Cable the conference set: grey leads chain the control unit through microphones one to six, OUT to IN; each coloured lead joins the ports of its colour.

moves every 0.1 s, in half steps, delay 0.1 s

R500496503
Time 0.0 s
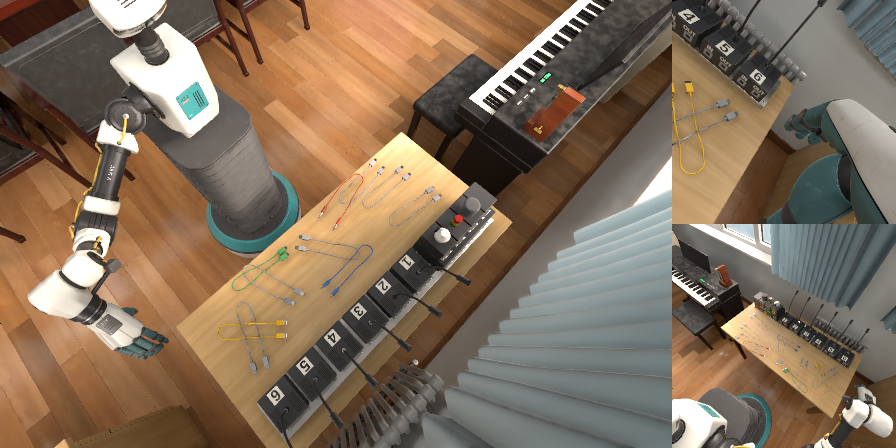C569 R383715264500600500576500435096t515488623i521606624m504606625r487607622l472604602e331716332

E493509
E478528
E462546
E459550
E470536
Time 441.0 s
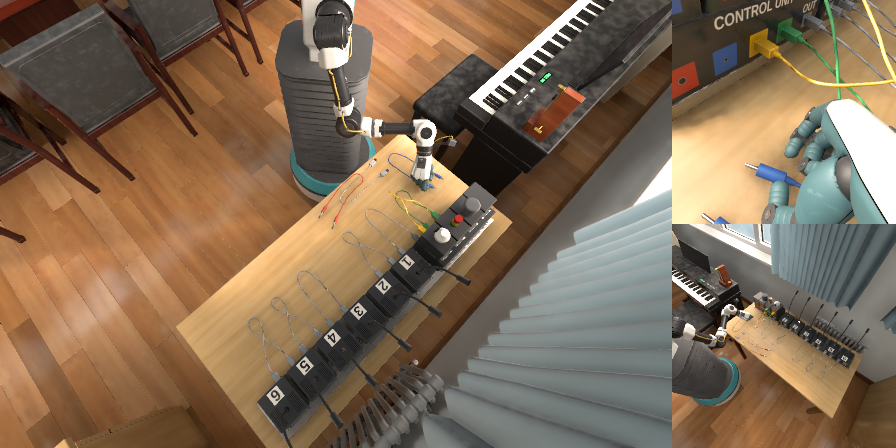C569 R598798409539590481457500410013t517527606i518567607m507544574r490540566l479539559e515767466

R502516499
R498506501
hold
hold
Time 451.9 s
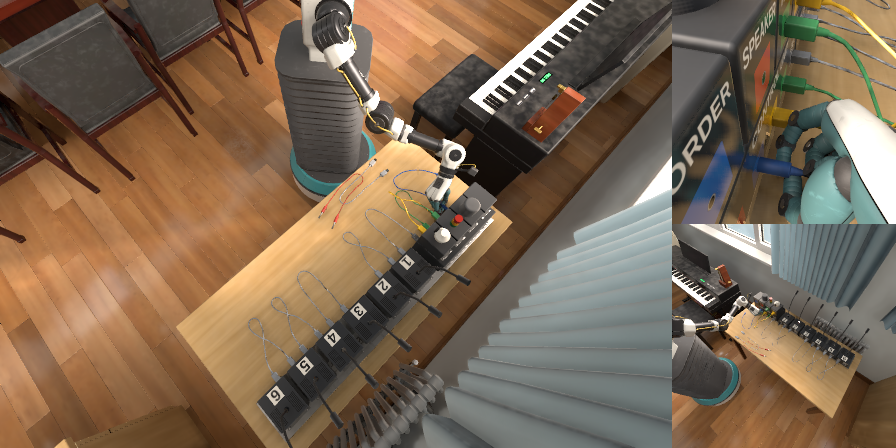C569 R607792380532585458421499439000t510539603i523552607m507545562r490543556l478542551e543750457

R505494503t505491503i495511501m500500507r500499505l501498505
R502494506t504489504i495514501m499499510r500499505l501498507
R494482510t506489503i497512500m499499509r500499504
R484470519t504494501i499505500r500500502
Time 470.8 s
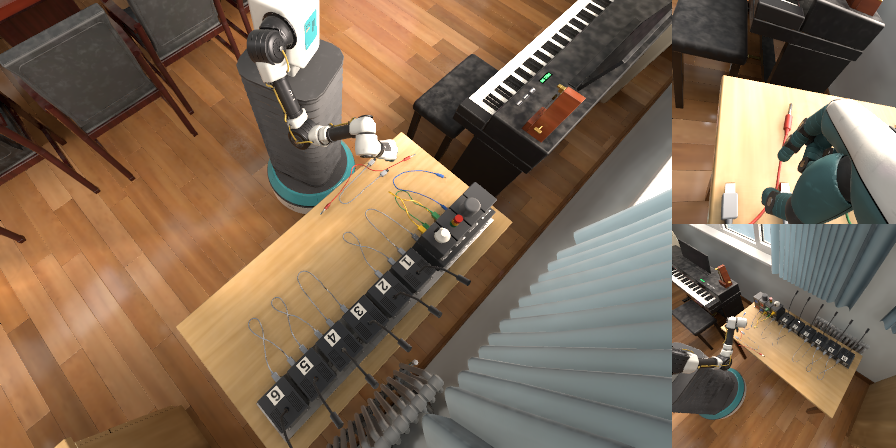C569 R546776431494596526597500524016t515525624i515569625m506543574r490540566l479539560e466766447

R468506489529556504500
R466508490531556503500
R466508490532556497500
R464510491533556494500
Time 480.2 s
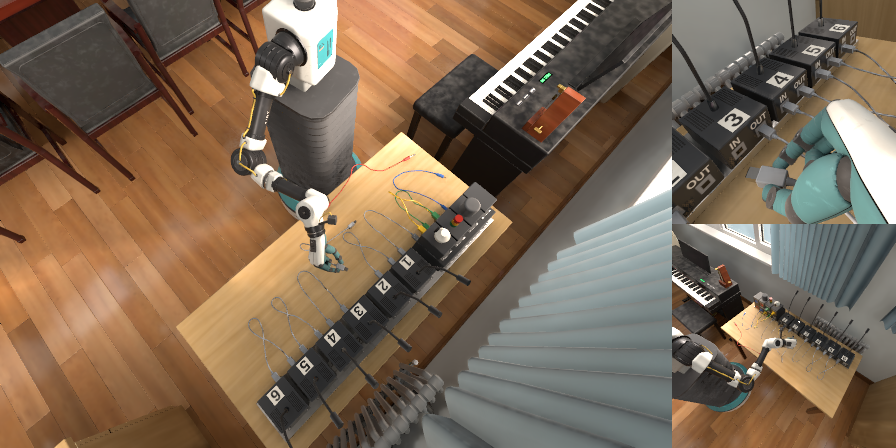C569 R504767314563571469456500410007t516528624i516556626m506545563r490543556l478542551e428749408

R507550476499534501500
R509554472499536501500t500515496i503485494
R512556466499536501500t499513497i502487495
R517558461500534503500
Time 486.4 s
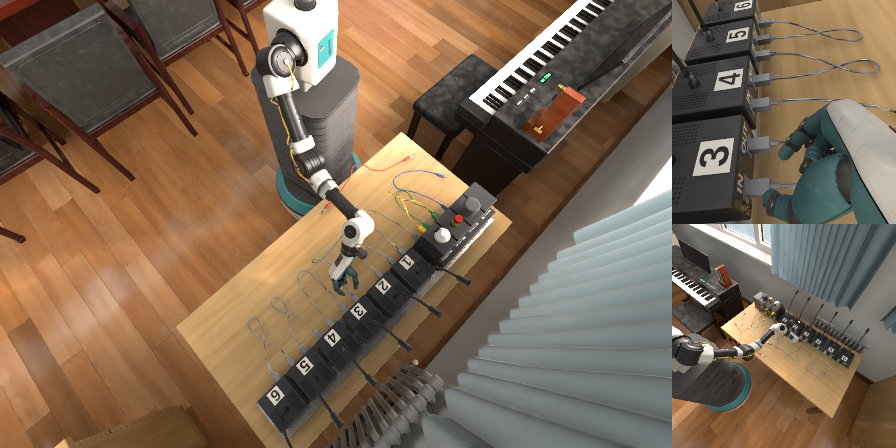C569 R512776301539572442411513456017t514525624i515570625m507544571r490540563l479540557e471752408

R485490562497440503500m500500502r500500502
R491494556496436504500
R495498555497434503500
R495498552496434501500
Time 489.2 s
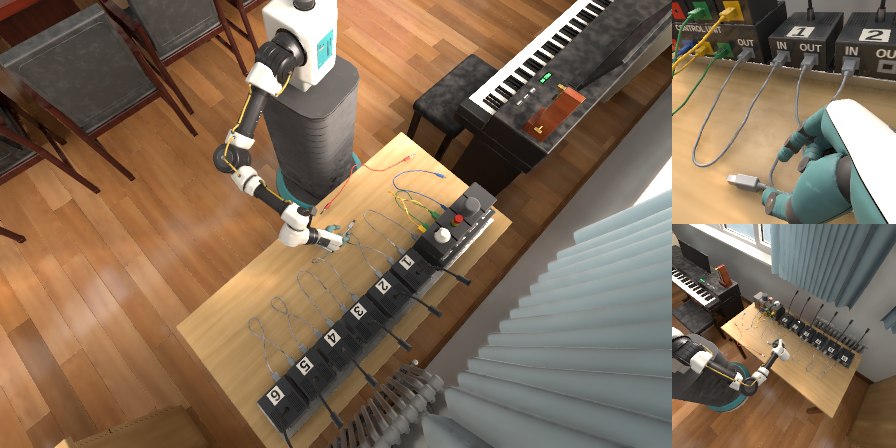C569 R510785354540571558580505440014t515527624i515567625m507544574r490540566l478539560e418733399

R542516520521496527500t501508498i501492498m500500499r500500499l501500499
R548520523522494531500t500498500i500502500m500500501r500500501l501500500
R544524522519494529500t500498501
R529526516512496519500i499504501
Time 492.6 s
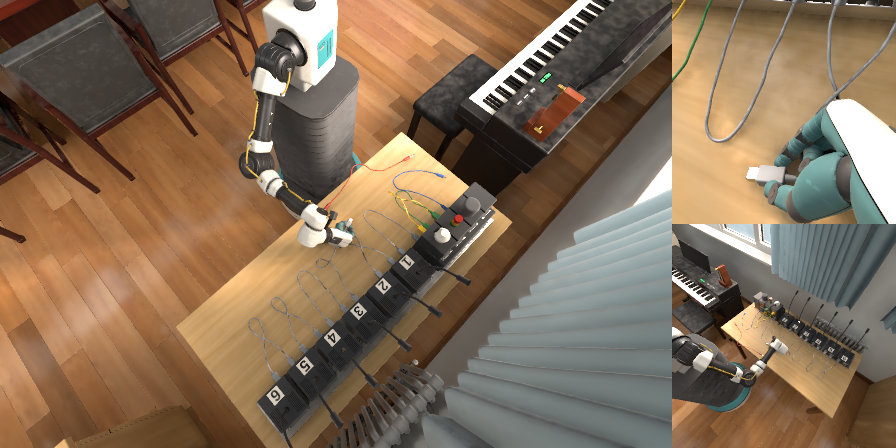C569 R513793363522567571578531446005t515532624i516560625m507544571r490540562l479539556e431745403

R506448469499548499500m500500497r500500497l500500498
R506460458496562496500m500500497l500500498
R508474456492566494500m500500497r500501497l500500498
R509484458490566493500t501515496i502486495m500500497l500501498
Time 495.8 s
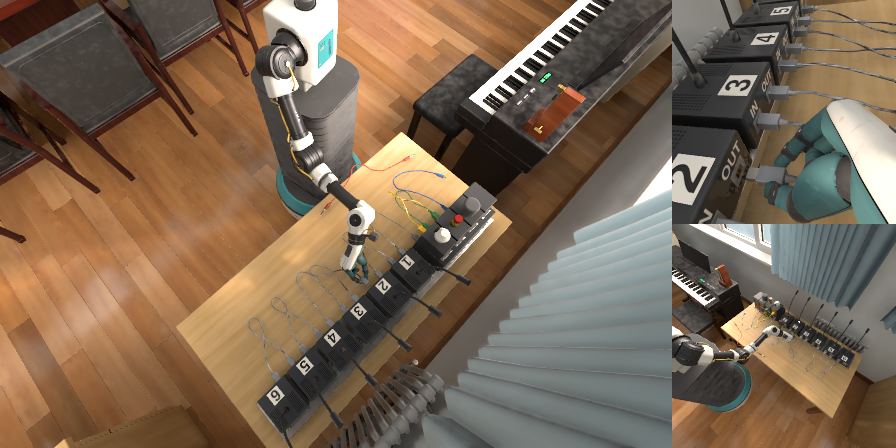C569 R526786310545570445421502438006t515532625i516560625m507545563r490543556l478542551e476757416

hold
hold
R500496503
R500496503497500497500
R501496501496498496500
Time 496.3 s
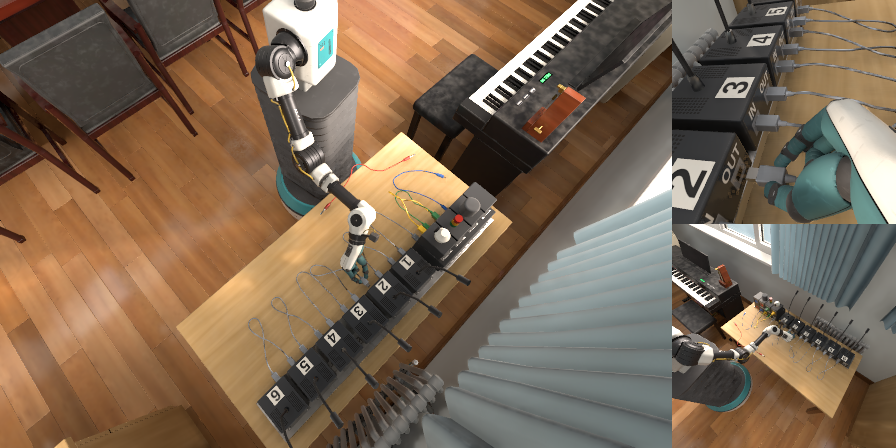C569 R526786309545570444421502439006t515532625i516560625m507545563r490543556l478542551e476757416

R503498500494496494500
R504496496494496494500
R506498494
R506496494497498497500
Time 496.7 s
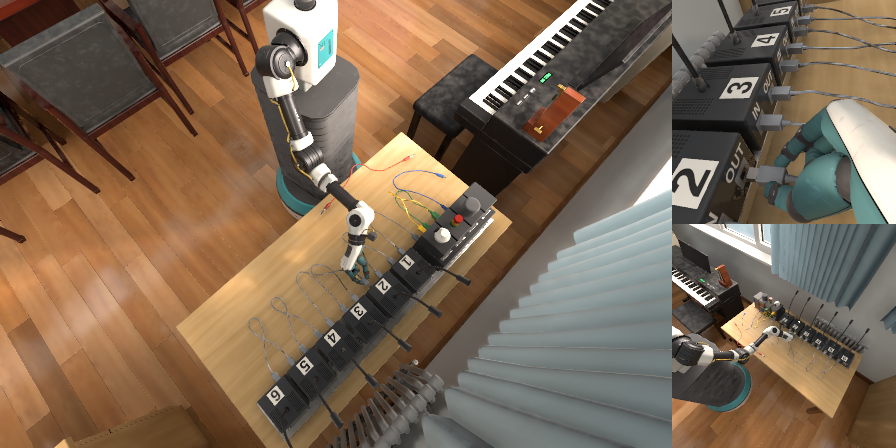C569 R527786309549567443422503437006t515532625i516560625m507545563r490543556l478542551e476758416

R507496496
R506494497
R504494499
Rt503515495i503486495
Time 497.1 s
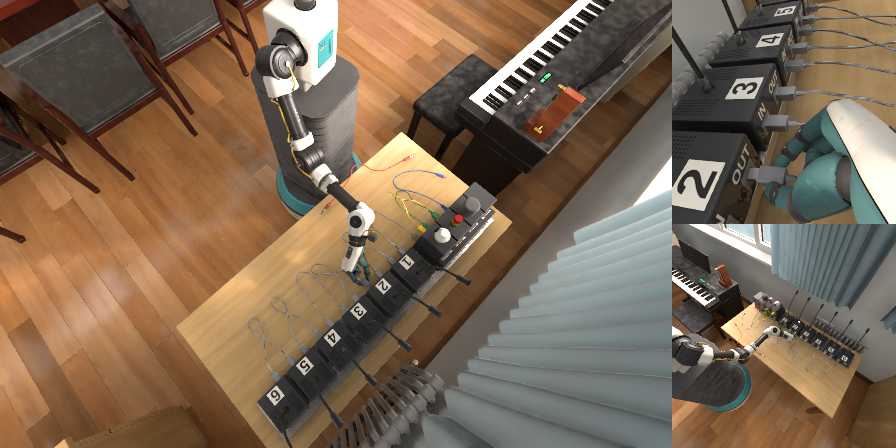C569 R528786308549566443423503437006t514532625i516560625m507545563r490543556l478542551e476757416

R503498500t504518494i503483494
Rt504520493i503481493
Rt504522492i503478491
Rt505526490i505474488
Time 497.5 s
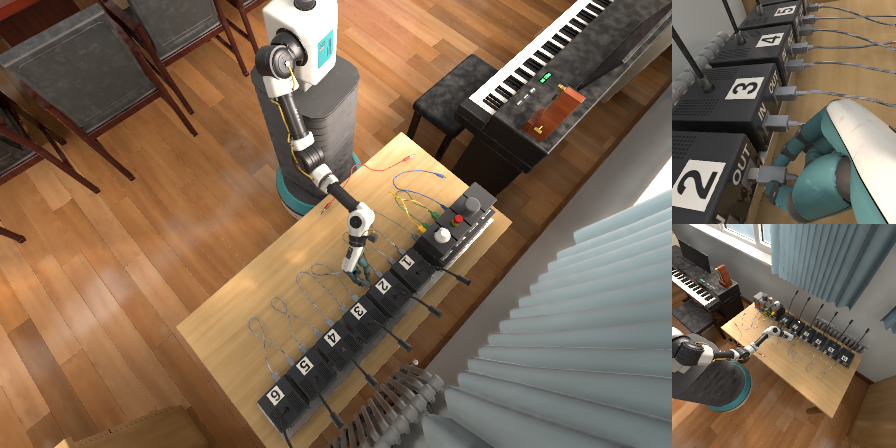C569 R528786308549566443423503437005t514533624i516560626m507545562r490543556l478542551e477757416

R504496501500506500500
R506496503503514497500t505526489
R508494500503516494500i505474488
R510494499503516494500
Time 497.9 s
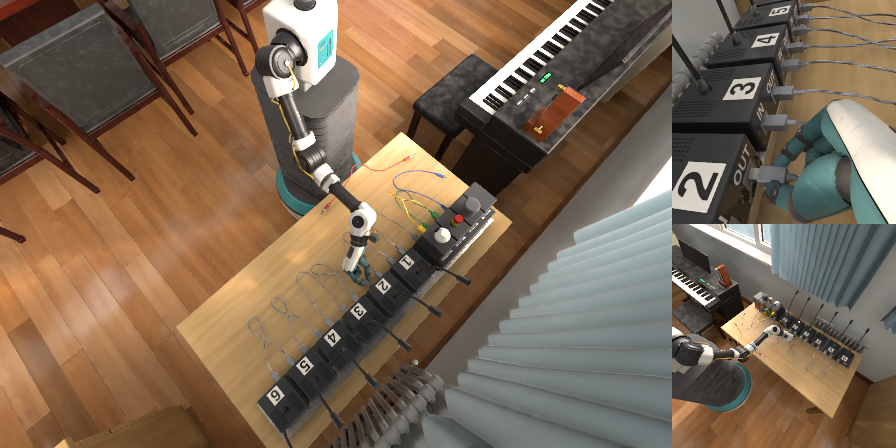C569 R528786308547566441419505442004t513533624i516560625m507545562r490543556l478542551e479756415

R511496494503514494500
R513494493504514496500
R516494490504512493500
R516494490504514493500
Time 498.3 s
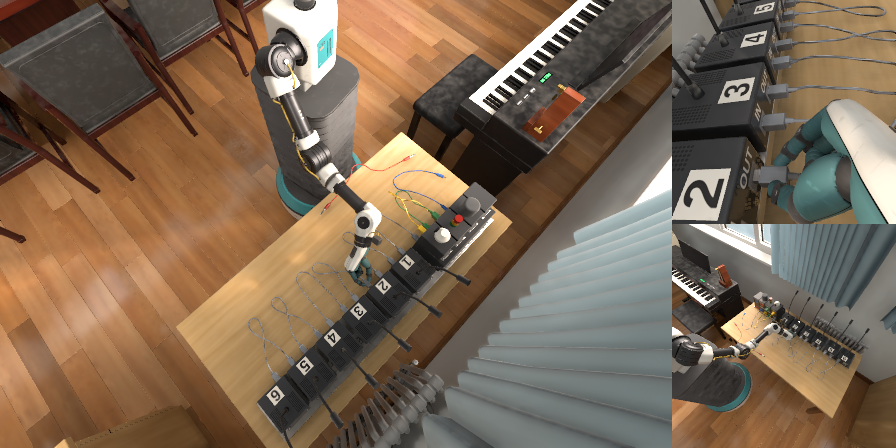C569 R529786307543566439414509449004t512534623i516560625m507545562r490543556l478542551e484753414

R517496489504514493500t509525490
R520496489504514493500
R520496489503512494500
R519498490502508493500t508524491
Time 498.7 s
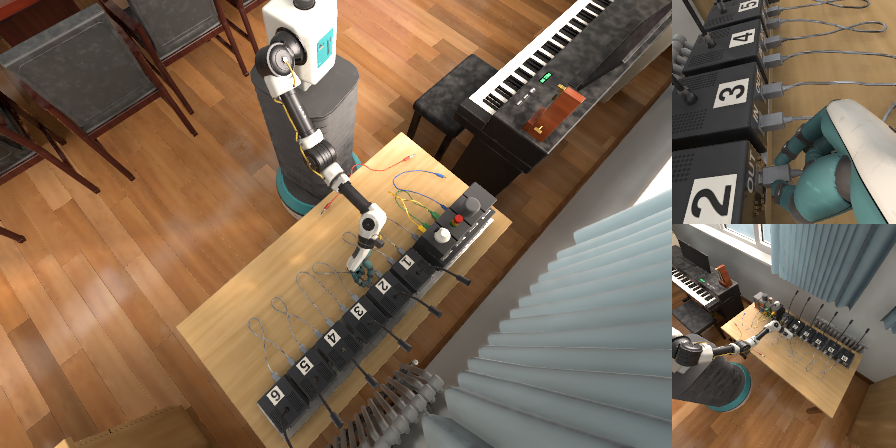C569 R530786306540567437410514458003t509536622i516561626m507545562r490543556l478542551e489749412

hold
R516498490500502497500
hold
R514498492
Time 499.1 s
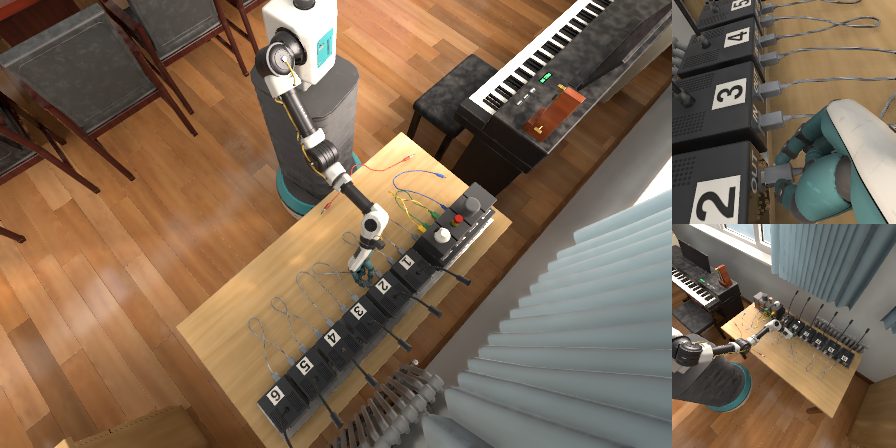C569 R531785306539567437409515460001t507538622i516562626m507545562r490543556l478542551e490747411

hold
R510498493t507513496i503482494
R506498497t501502499i500497499
R501498499500500500500t500498500i499501500
R497498500t501495501i500503500
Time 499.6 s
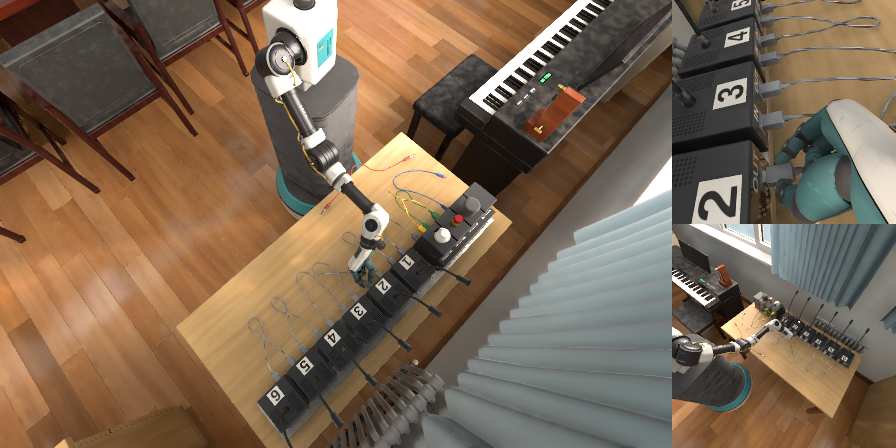C569 R531785306539567437410516460002t506538621i515564626m507545562r490543556l478542551e490748412

Rt502492501i500505499m500500502r500499501l500499501
R494494506t506491502r500500503l501498504
R496492507499500501500t507493502i500502500m500498507r500499504l500499503
R493494507499494504500m499498508r500499503l501498505
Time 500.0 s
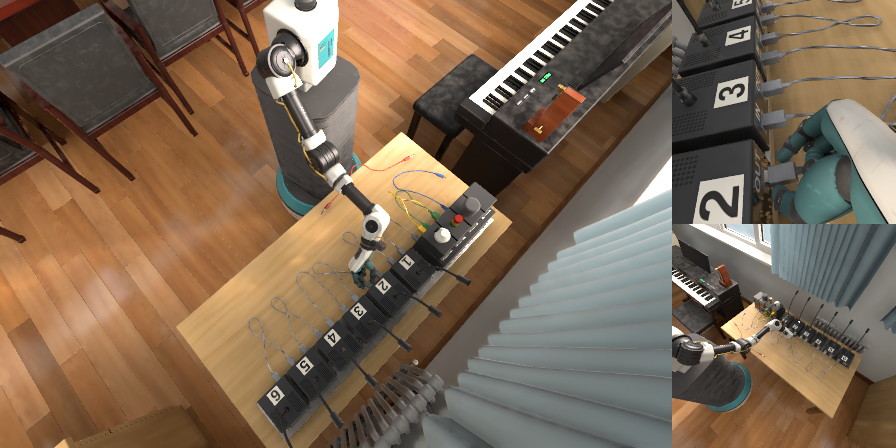C569 R531786305539567437409515460014t510528623i515569625m507545564r490543558l478541553e489748412

R493498507498486507500t503499501i500499500m499499507r500497504l500500503
R491500508498478510500m500500504r500498504l500500503
R490500510497474511500t501500500m500500502r500498503l500500502
R487500513497472511500m500501502r500500502
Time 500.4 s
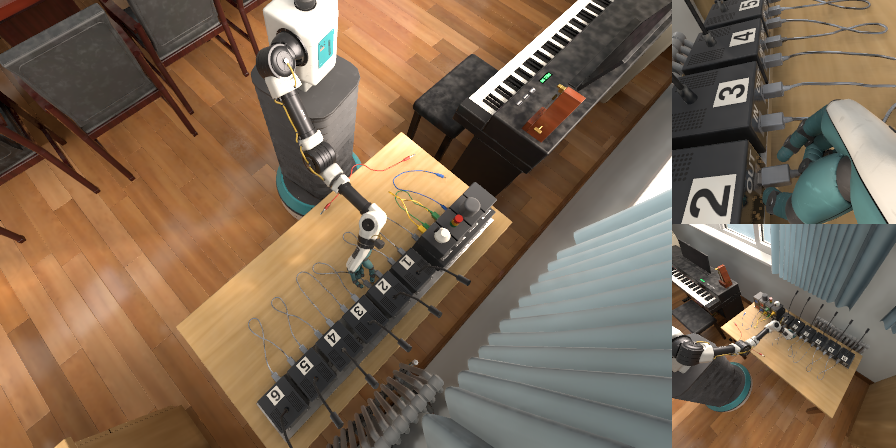C569 R529786307542568440413511452015t514526624i516568626m506543573r490540563l478540557e484752413

R487500513497470511500r500500502l501500501
R489500511494470511500l501500501
R490500510494474511500
R493500510496482507500l500499501
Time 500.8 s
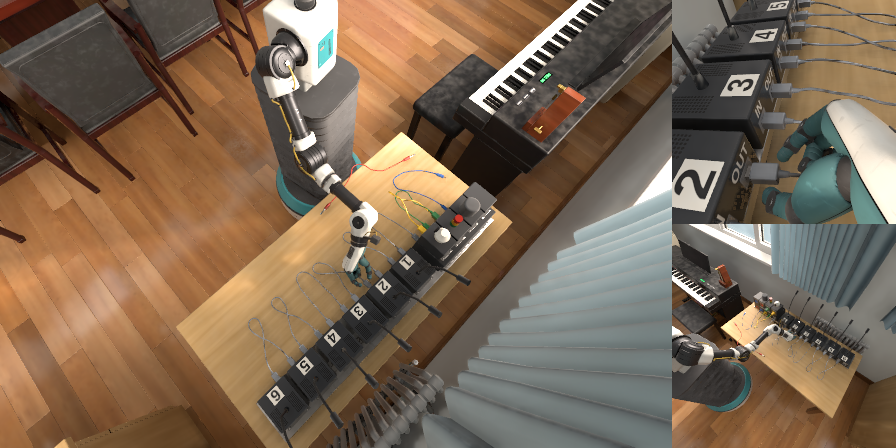C569 R527787309547570447423503436015t515526624i516568625m506544574r490540565l479540559e476757416

R496496507499488504500
R499496504499494501500
hold
hold
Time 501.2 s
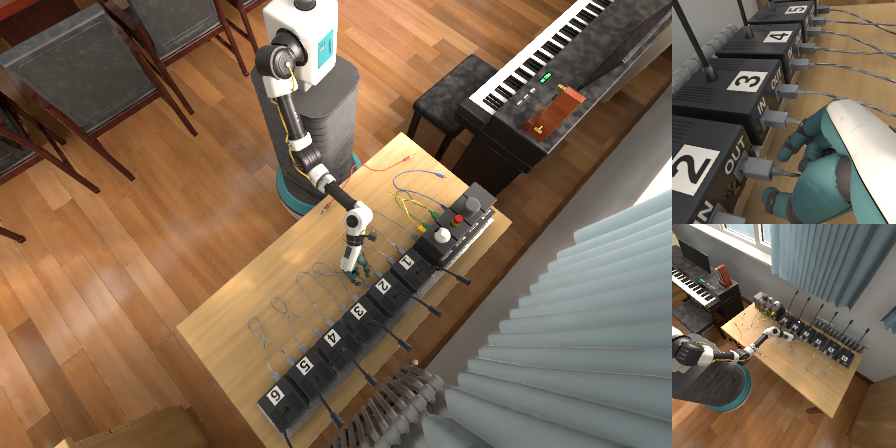C569 R527787309549571449428500430015t515526624i516568625m506544574r490540566l478539560e474758416

Rt500503500i499496500
Rt500504500i499495500
Rt500504500i500495500
Rt500504500i501494500
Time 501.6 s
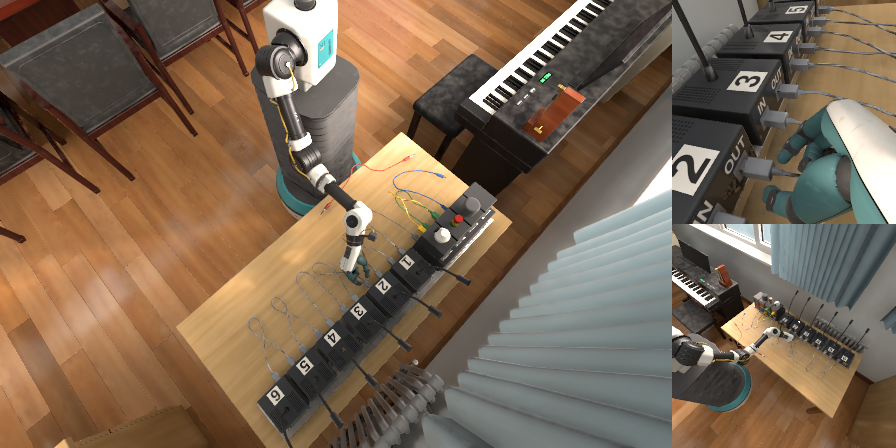C569 R527787309549571449428500430010t515529624i515565626m506544574r490540566l478539560e474758416

Rt500504500i501494500
Ri501494500
Rt500504500i500499499
Rt500504500
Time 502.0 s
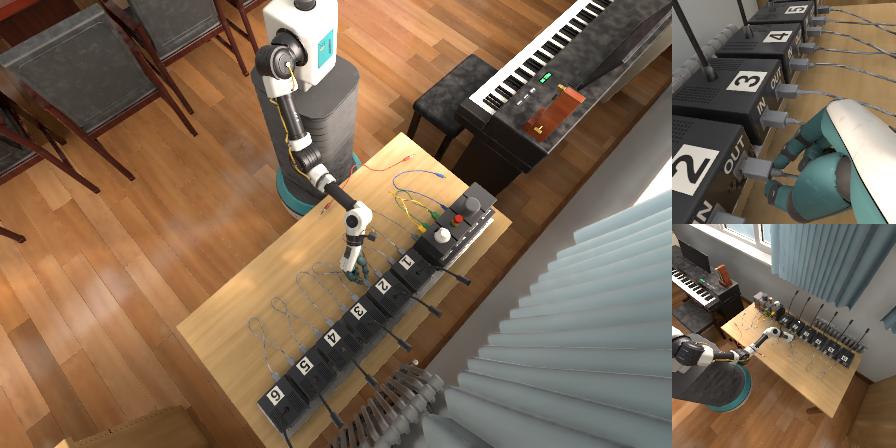C569 R526787309549571449428500431003t515533624i516559626m506544574r490540566l478539560e474758416

Rt500504500i500501500
Rt500505500i500501500
Ri500501500
R499496501t501505500
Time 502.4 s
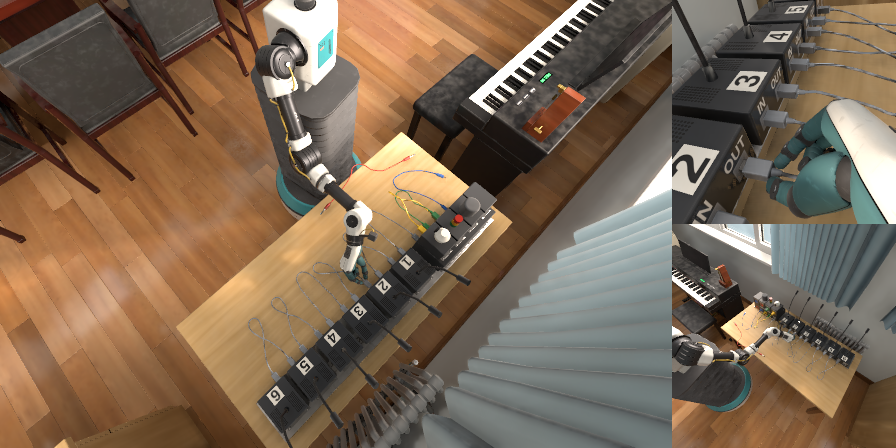C569 R527787309549571449428500430000t514537625i516561625m506544574r490540566l478539560e474758416

Rt501506500
Rt501506498i500494499m500499499r500501500
Rt502511496i502488497m500500497r500501498l501500498
Rt503514494i503485495m500500497r500500497
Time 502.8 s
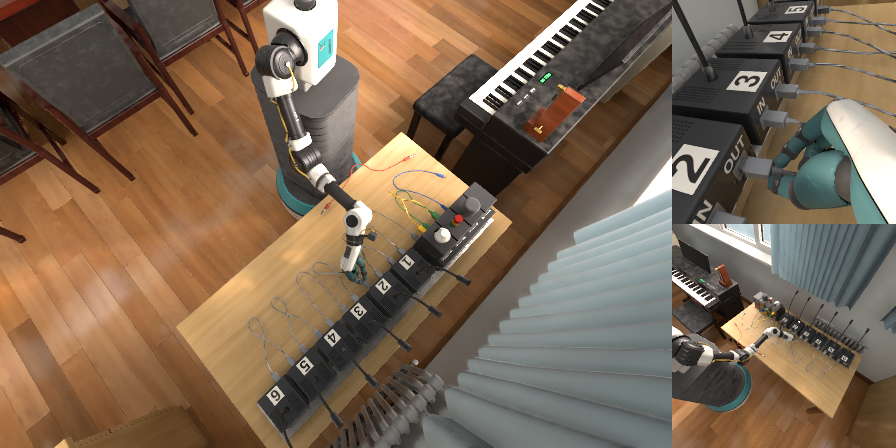C569 R526787310549571449428500430000t514541624i516559625m506544574r490540565l478539560e473758416

Rt502510497i502490497m500500497r500500497l501501497
R504494501500504500500t502511496i501489496m500500497r500500497
R508494500500508500500t502513496i501488496m500500497r500500497l501500497
R514496497500514500500t502514495i502487495m500500497r500500497l500500498
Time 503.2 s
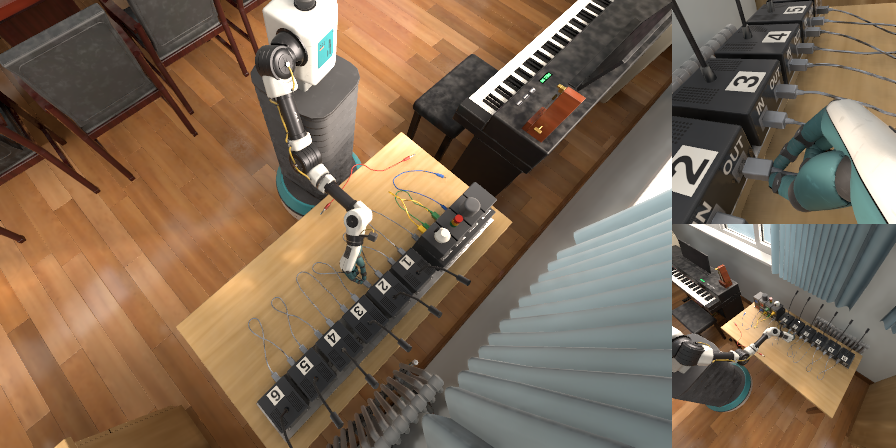C569 R526787309548571448426500432000t513541624i516558625m506544569r490540561l479540556e475758416

R520494492499518499500t503514495m500500497r500500497l500500498
R524494490499522499500m500500497r500501497l500500498
R527492490499522499500m500500497l500501498
R527492488499516499500
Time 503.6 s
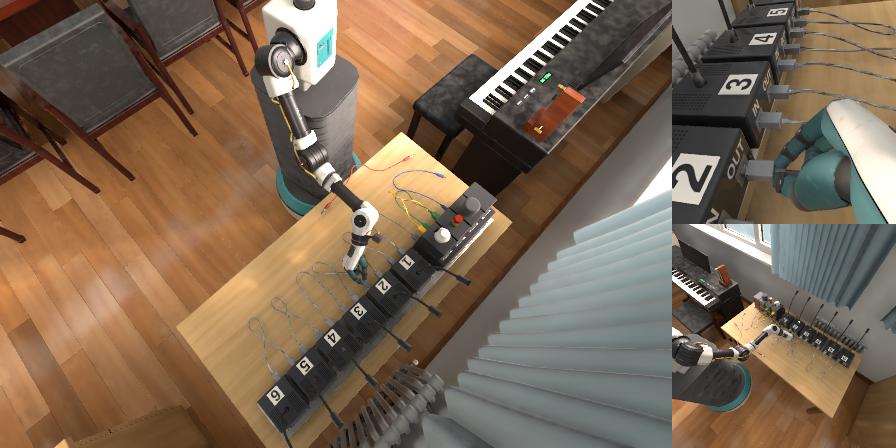C569 R527787309540571442418500443000t510544623i516560625m507544566r490541558l479540553e482754415

R527492485499510499500m500500497r499501499l500501498
R526492483
R526492483
Ri503483495m500501500r500501499l500501499
